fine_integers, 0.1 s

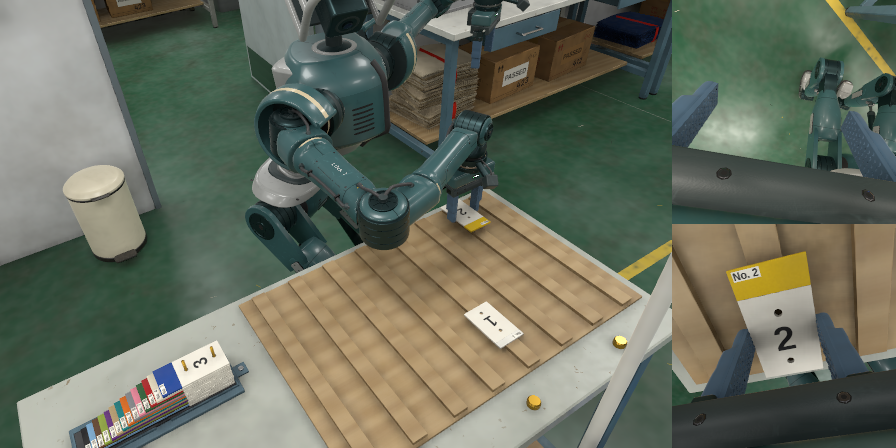R 382 -82 838, 0 0 -100, -51 -86 0, 55. L 273 359 1014, 1 1 -100, 1 -100 -1, 110. Base. Camera 609 -1002 1570, -40 66 -63, 88 48 -6
38231,-8155,83817,-30277,8224,-9,5477,27344,35920,101381,-31346,-123,-79,11000,0,0,0

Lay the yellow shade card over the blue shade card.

37879,-9255,87279,-29917,9319,96,4479,27340,35918,101385,-31345,-123,-80,11000,-2,0,0
